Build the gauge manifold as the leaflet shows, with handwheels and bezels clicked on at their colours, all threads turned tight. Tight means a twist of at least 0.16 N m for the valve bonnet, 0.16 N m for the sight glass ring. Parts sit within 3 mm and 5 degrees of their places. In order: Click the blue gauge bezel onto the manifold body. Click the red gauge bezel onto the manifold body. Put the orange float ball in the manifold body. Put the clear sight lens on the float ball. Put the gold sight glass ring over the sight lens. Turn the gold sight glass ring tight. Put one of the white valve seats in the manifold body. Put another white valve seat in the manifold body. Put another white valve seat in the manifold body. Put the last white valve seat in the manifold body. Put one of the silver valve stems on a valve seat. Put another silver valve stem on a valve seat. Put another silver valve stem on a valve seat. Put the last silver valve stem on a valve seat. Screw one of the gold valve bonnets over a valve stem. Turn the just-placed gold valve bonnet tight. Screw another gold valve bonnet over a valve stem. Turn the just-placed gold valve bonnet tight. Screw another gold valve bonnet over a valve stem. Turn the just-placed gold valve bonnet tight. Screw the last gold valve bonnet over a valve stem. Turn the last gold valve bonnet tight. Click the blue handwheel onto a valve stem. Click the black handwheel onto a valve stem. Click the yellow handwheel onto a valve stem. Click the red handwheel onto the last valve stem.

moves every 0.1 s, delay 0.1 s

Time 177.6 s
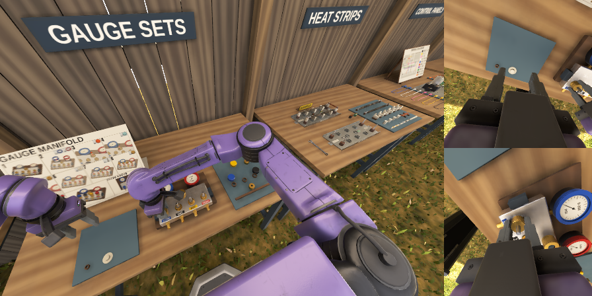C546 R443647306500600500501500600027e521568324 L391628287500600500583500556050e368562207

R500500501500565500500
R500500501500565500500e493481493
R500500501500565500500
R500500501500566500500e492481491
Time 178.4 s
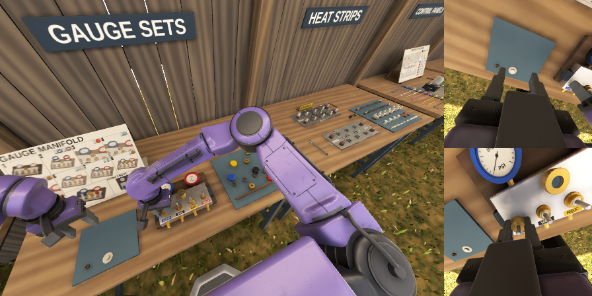C546 R443648306500600500600500498027e516553318 L391628287500600500583500556050e369562207

R500500501500537500500e495488492
R500500501500527500500
R500500501500524500500
R500500501500523500500
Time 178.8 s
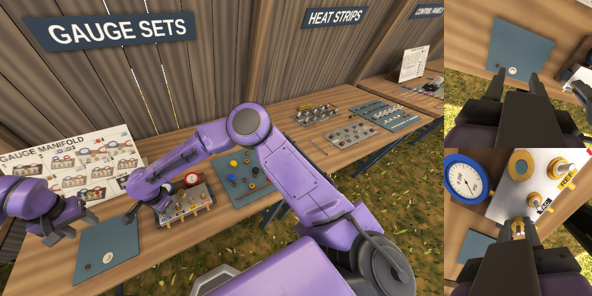C546 R443648306500600499589500455027e515550315 L391628287500600500583500556050e369562207

R500500501500523500500e497493494
R500500500501523500500
R499500500501522500500
R499500500500515500500
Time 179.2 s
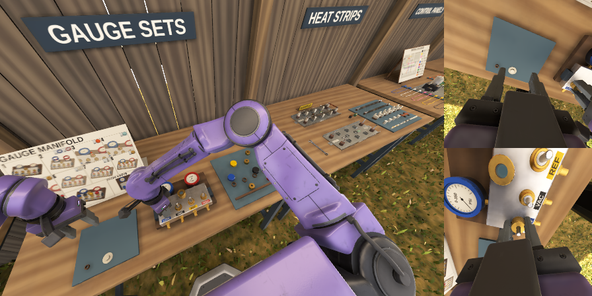C546 R443647306500600500574500432027e513547313 L391627287500600500583500556050e368562207

R499500500500508500500
hold
hold
hold
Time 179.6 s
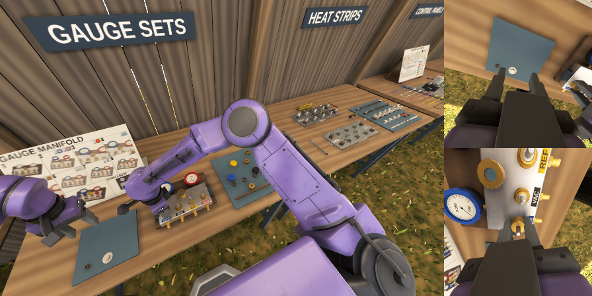C546 R443647306500600500567500425027e512546312 L391627287500600500583500556050e368562207

R500500500500500500513
hold
hold
hold
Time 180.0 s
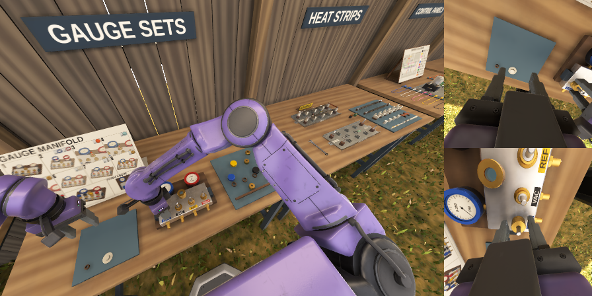C546 R443647306500600500567500425040e513546312 L392628287500600500583500556050e369562207

R500493500
R500482500
R502467502500498500500e510477493
R507454506500495500500e516466489
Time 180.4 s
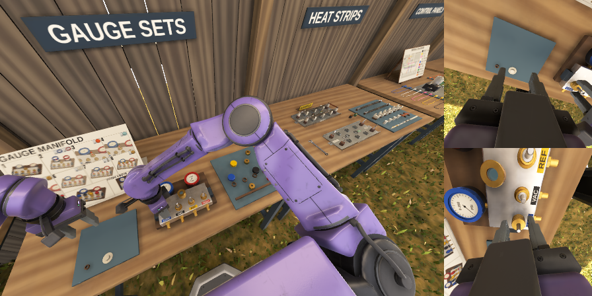C546 R443642306500600500567500426040e514543311 L392628287500600500583500556050e369562207

R517450513500491500500e527465494
R530455523500488500500e539472505
R542468532499486500500e549483515
R549480539499485500500e553491519
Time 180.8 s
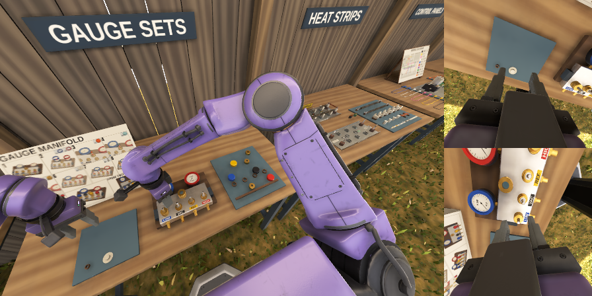C546 R452627313500600500576500435040e526532312 L392628287500600500583500556050e369562208

R552489541499485499500e553498519
R552494541500485499500e553503518
R552498541500485499500e552507516
R553500541500485499500e552510513
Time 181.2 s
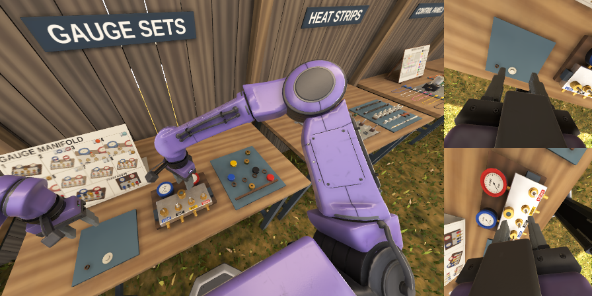C546 R469623327499600500586500449040e545532317 L391628287500600500583500556050e369562207

R553501542500485499500e551512510
R554501542500485499500e550514508
R553501542501485500500e549515505
R553501541500485500500e547516502
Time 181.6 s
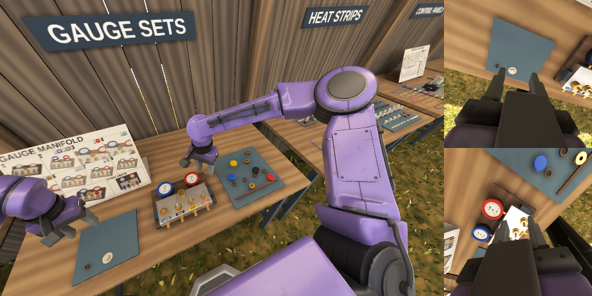C546 R488623341499600500594500466040e563537320 L391628287500600500583500556050e369562207

R553501541500485499500e544518500
R553501541500485499500e540519498
R552502541500486499500e537519497
R552504542501486500500e533519496
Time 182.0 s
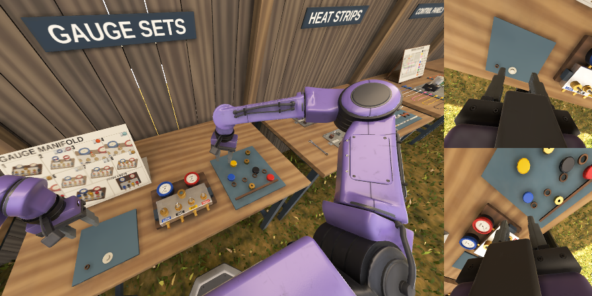C546 R506623356500600499599500484040e578543320 L391627287500600500583500556050e369562207

R551509541501486500500e529521497
R550516540501485499500e524523498
R546526536500485499500
R541537532500485499500
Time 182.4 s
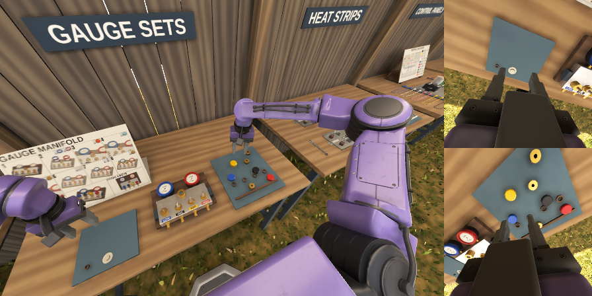C546 R524628370500600500600500501040e587551319 L391627287500600500583500556050e368562207

R532546525500486500500
R523550518501487500500
R513547510501489500500e499523507
R506539505501491500500
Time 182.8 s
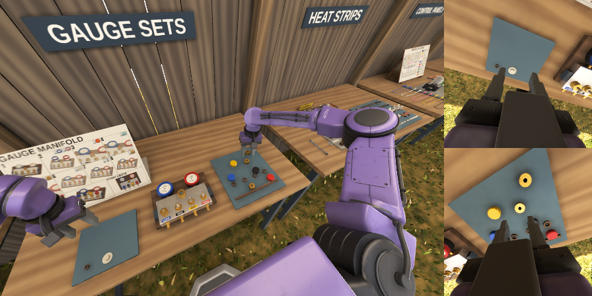C546 R533645377500600499598500518040e588559321 L391627287500600500583500556050e368562207

R502528502500494500500
R500518501
R499510500
R499505499
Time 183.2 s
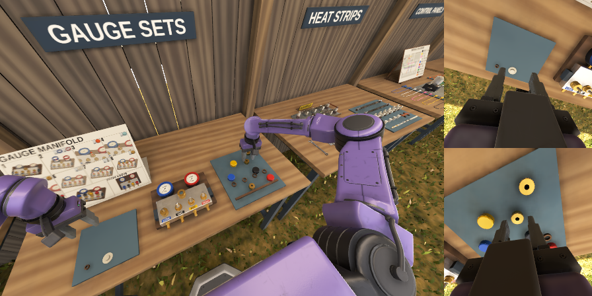C546 R534653377500600499597500523040e587563322 L391628287500600500583500556050e369562207

R499502500501500500500
hold
hold
hold
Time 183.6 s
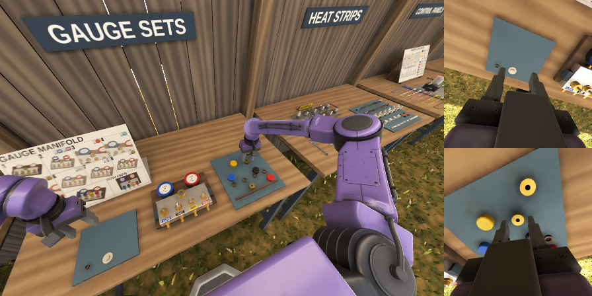C546 R534653377500600500597500523040e587563323 L391628287500600500583500556050e369562207

R500506500
R500512500
R500516500
R500514501
R500509501
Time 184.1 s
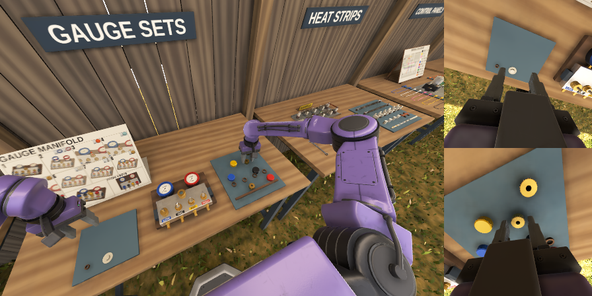C546 R534657378500600500597500523040e585565323 L391628287500600500583500556050e369562207

R500505500
hold
hold
hold
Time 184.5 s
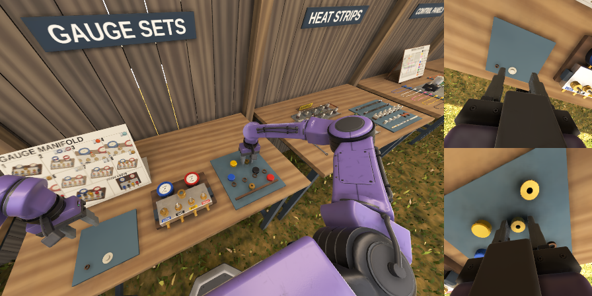C546 R534659378500600500597500523040e585565324 L391628287500600500583500556050e369562207

R500500500500500500461
hold
hold
hold
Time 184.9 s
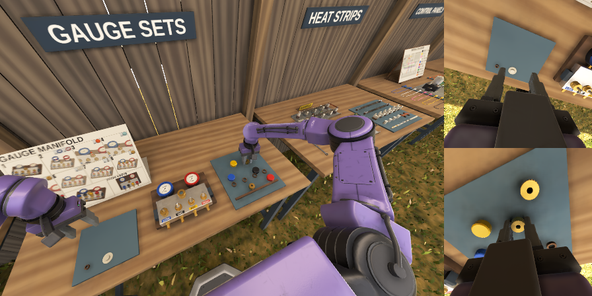C546 R534659378500600500597500523027e585565324 L391628287500600500583500556050e369562207

R500494499500499500500
R499483499500497500500
R496468497500493500500
R492454493500489500500e510485492
R484447486500487500500e508483492
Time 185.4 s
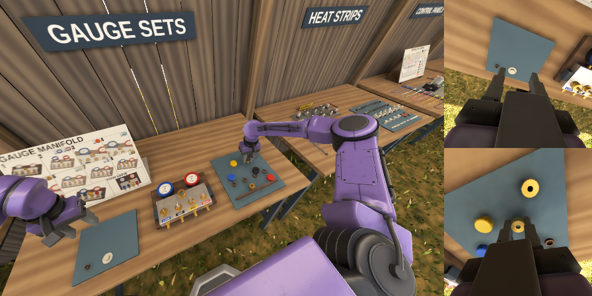C546 R533653377500600500596500528027e587562322 L391628287500600500583500556050e369562207

R475448478500485500500e503482494
R466456471499485499500e496481497
R459466465499485499500e490482500
R454477461499485500500e483485504
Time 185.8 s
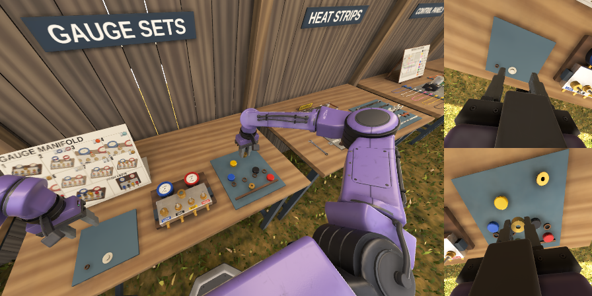C546 R524635370500600500590500544027e587555320 L391627287500600500583500556050e368561207

R452487459500485500500e480487505
R451494458500485500500e475488507
R451498458500485500500e471489508
R450499457499485501500e468491509
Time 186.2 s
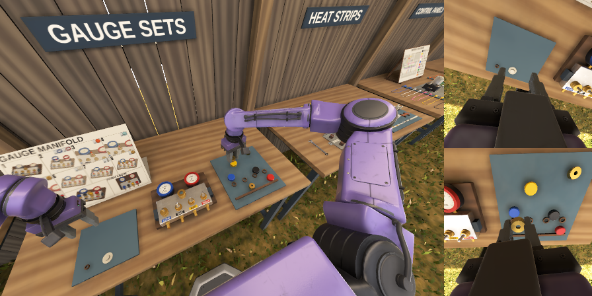C546 R507631355501600501580499560027e579550323 L391627287500600500583500556050e369561207

R450500457499485501500e464494509
R450500457499485501500e461495508
R451500458500485500500e459494506
R451500458500485500500e456495504
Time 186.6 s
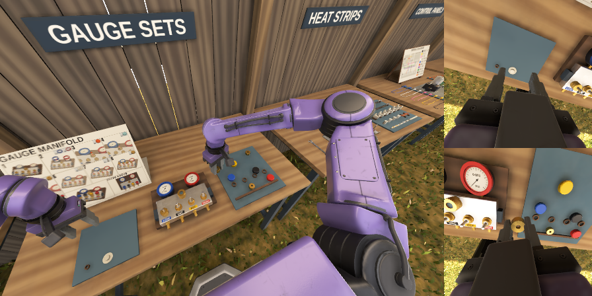C546 R489631341500600500568500573027e565548325 L391628287500600500583501556050e369562207

R451500457500485500500e454496502
R450501458500485501500e453499501
R450503458500485501500e451502499
R453507460500485501500
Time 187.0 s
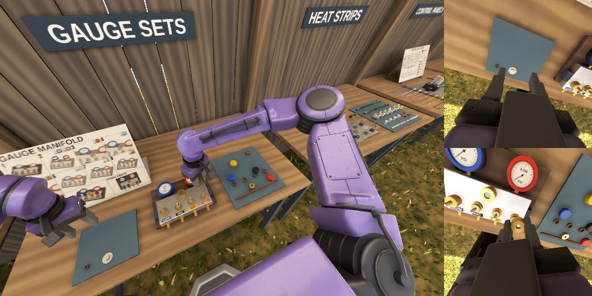C546 R472631326501600500553499585027e548547326 L392628287500600500583500556050e369561207

R457511463500486501500
R466515470499489501500
R476518480500492501500
R488518490500495501500e484514500
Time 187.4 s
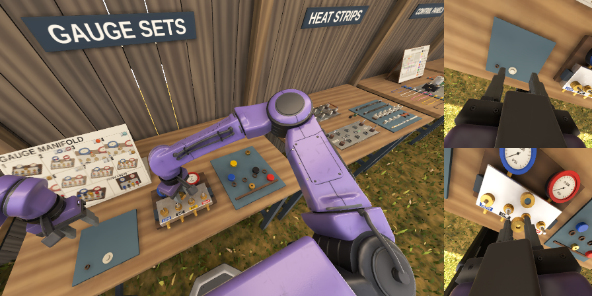C546 R458635313500600500539500592027e534550324 L392628287500600500583500556050e369562207

R496514497
R499509500
R500505501500500500500
hold
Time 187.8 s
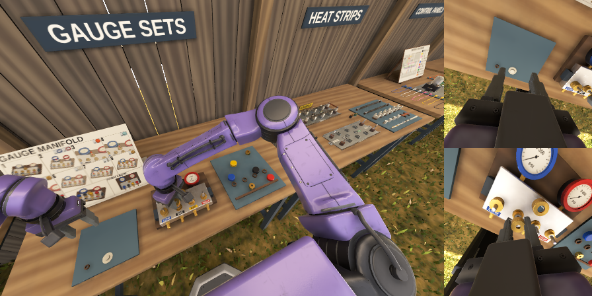C546 R455640312500600500536500593027e532553325 L391627287500600500583500556050e369561207

hold
hold
hold
R501505500
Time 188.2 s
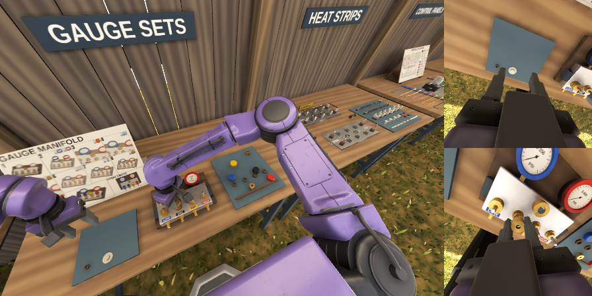C546 R455640312500600500536500593027e532553325 L392627287500600500583500556050e369561207

R501510500
R500513499
R500511500
R500508500
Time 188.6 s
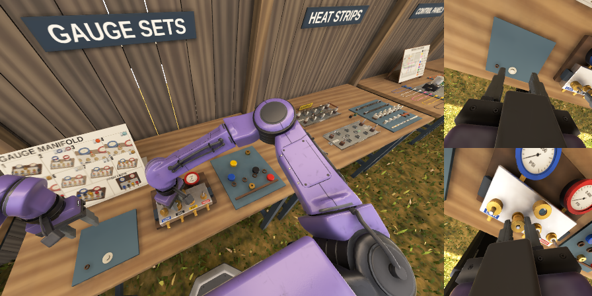C546 R455643312500600500536500593027e531554325 L391627287500600500583500556050e369562207

R500506500
R500504500
hold
hold
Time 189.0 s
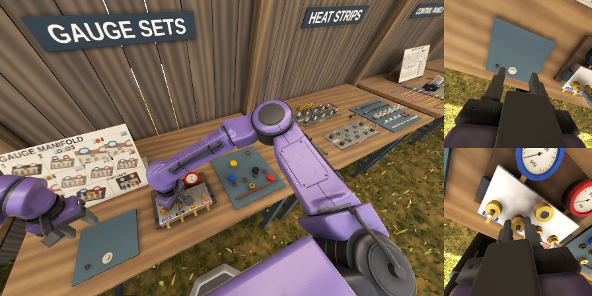C546 R455645312500600500536500593027e530555325 L391627287500600500583500556050e369562207

hold
R500501500
R500502500
R500503500
R500502500500503500500
R500503500500523500500e498496498
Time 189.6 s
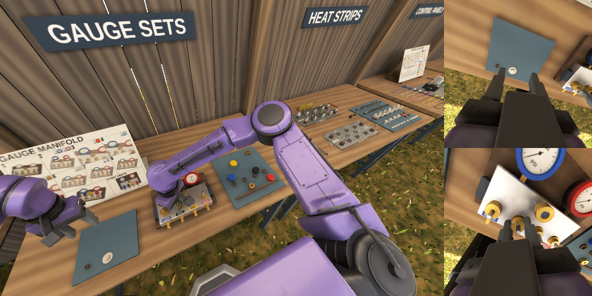C546 R455646312500600500536500593027e530555325 L391627287500600500583500556050e368562207

R500502500500545500500
R500502500500562500500e491483491
R500502500500567500500
R500502500500569500500e488478486
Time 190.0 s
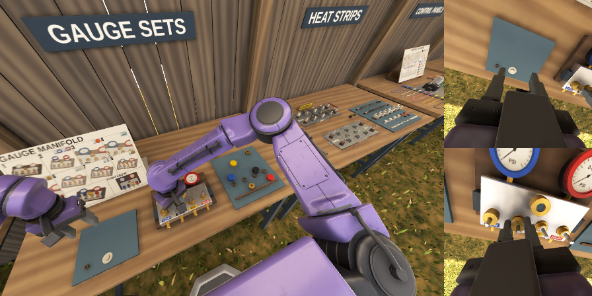C546 R455646312500600500578500563027e528550322 L391627287500600500583500556050e368561207

R500502500500569500500
R500502500500569500500e486478482
R500502500500569500500
R500501500500569500500e485480479
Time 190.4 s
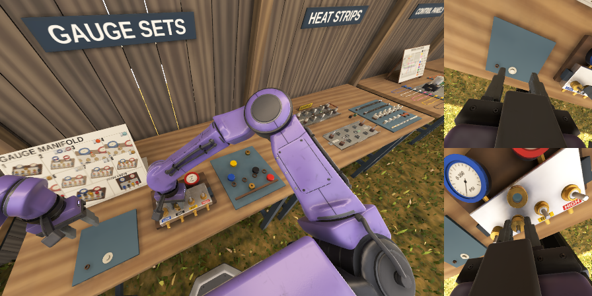C546 R455646312500600500599500486027e523542316 L391628287500600500583500556050e368562207

R500501500500566500500
R500501500500546500500
R500501500500524500500
hold
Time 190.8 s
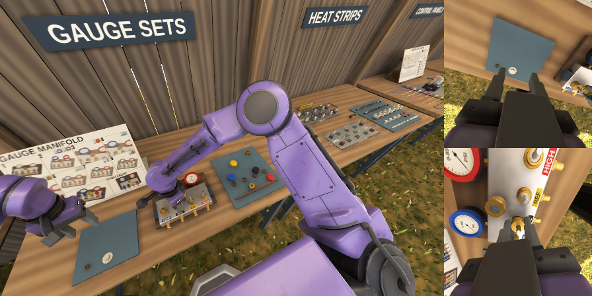C546 R455646312500600500567500425027e519536310 L391627287500600500583500556050e369562207

hold
hold
R500501500500499500510
hold
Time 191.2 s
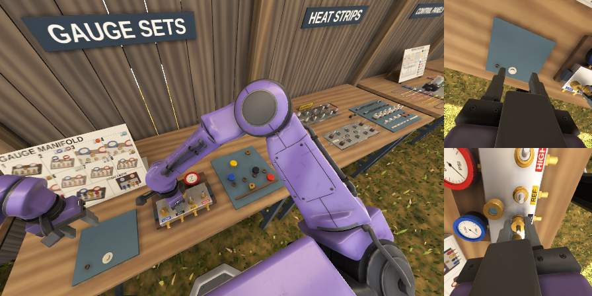C546 R455646312500600500564500423027e519536310 L391627287500600500583500556050e369562207

hold
hold
R501500500500488500500
R501500500500466500500
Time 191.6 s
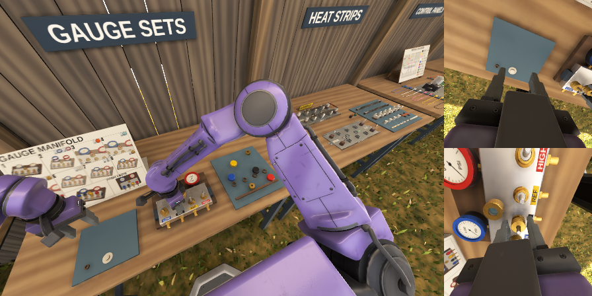C546 R455646312500600500565500424037e519536310 L391627287500600500583500556050e369561207

R501500500500446500500
R500500500500435500500e514519521
R500500500500433500500
R500499500500433500500e515523521
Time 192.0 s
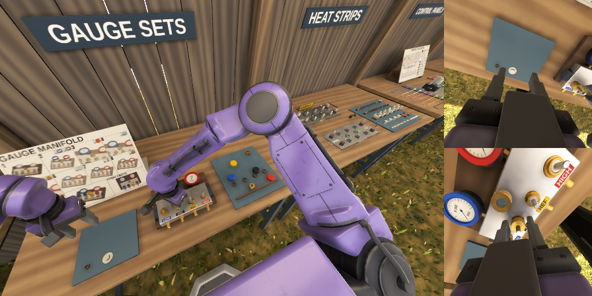C546 R455646312500600500597500477037e523542316 L391627287500600500583500556050e369562207

R500499500500433500500
R500500500500433500500e514525518
R500500501500433500500
R500500501500433500500e511526514
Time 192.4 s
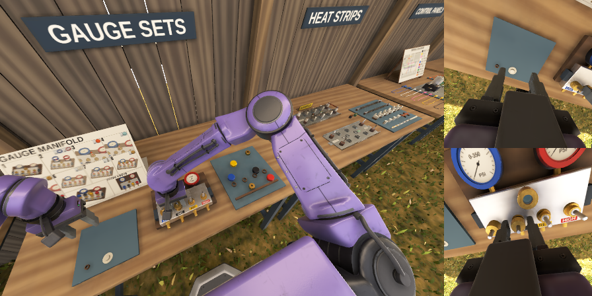C546 R455646312500600500584500555037e528550322 L391628287500600500583500556050e369562207

R500500500500433500500
R500500499500433500500e510525511
R501500500500433500500
R501500500500432500500e510524509
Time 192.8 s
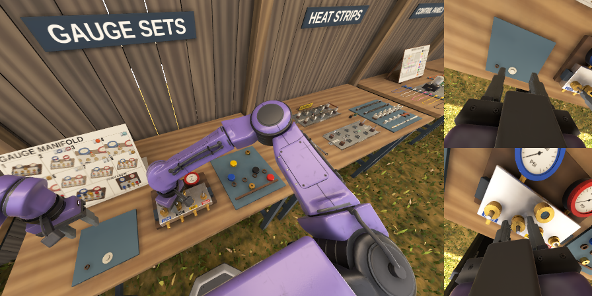C546 R455646312500600500517500598037e531559326 L391627287500600500583500556050e369562207

R501500500500432500500
R500500499500433500500e507523506
R500500500500433500500
R500500500500433500500e505523504
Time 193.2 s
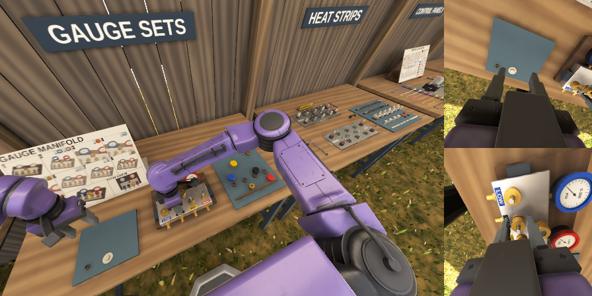C546 R455646312500600500440500580037e534566328 L391628287500600500583500556050e369562207

R500500500500432500500
R500500500500433500500e506522503
R500500500500433501500
R500501500500433500500e503520501
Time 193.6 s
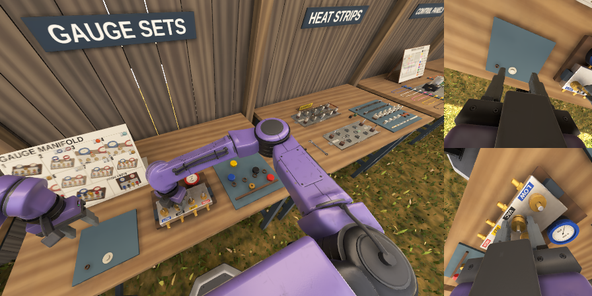C546 R455646312500600500401500511037e535574329 L391628287500600500583500556050e369562207

R500501500500432500500
R500500500500433500500e503520500
R500499500500433500500
R500500499500433500500e503520499
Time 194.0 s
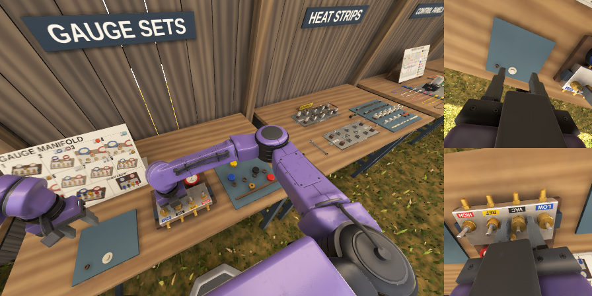C546 R455646312500600500424500435037e537580329 L392627287500600500583500556050e369561207

R500500500500432500500
R500500500500432500500e503520498
R500500500500445500500
R501501500500467500500
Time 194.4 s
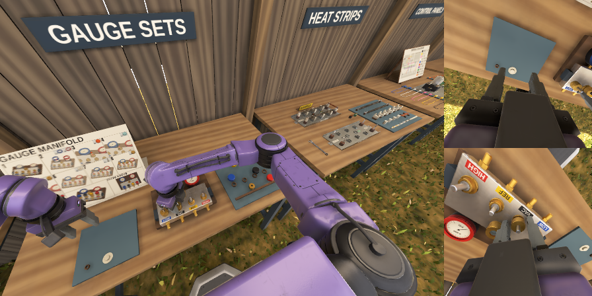C546 R455646312500600500496500400037e537586329 L391628287500600500583500556050e369562207

hold
R500500500
hold
hold
R500500500499500500464
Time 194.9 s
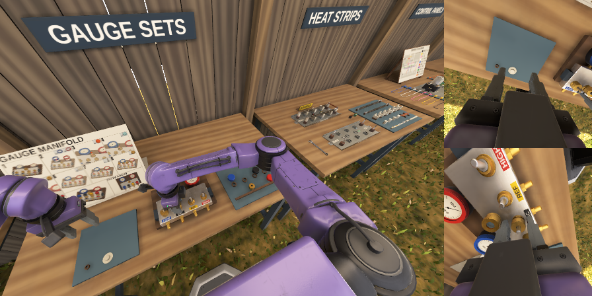C546 R455647312500600500515500401037e537587329 L391628287500600500583500556050e369562207

hold
hold
R500500500500500500500
R500500500500512500500
R500500500500534500500e499493501
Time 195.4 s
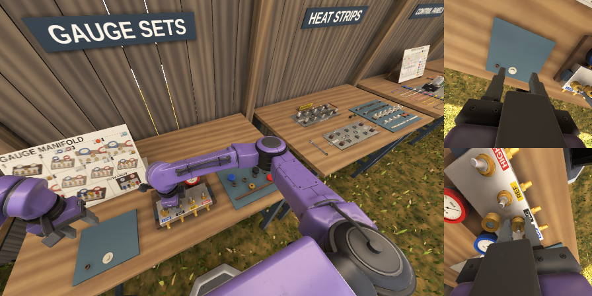C546 R455647312500600500515500401027e537587329 L391628287500600500583500556050e369562207

R500500500500554500500
R500500500500565500500e500485502
R500500500500567500500
R500500500500568500500e498483501
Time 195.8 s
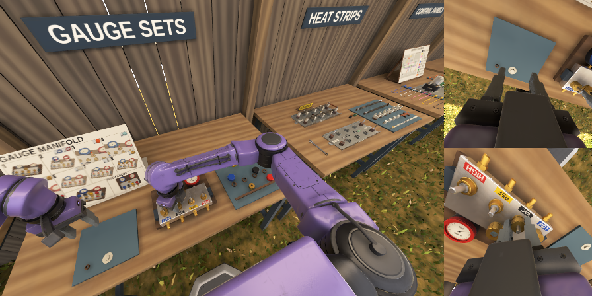C546 R455646312500600500454500411027e537581329 L391628287500600500583500556050e369562207

R500500500500567500500
R500500500500567500500e497483500
R500500500500567500500
R500500500500568500500e497482499
